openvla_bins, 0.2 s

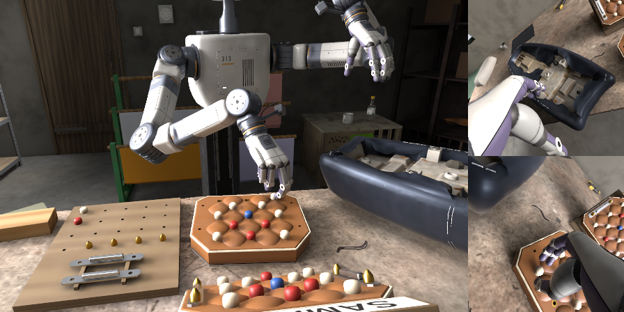R 98 81 807, 3 93 36, 53 30 -79, 29, tips 15 24 125, 24 69 125, 7 68 125, -10 40 62, -22 40 55. L 346 -221 893, 2 93 36, -38 -33 86, 96, tips 15 12 123, 21 -106 124, 4 -106 125, -13 -107 122, -28 -104 102. Base. Camera 436, -2 -93 -36

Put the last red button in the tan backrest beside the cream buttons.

109 113 120 128 128 128 74 128 129 128 127 127 128 128 127 128 128 128 129 128 128 129 128 128 128 128 128 128 255 128 128 128 128 128 128 128 128 128 128 128 128 128 128 128 128 128 128
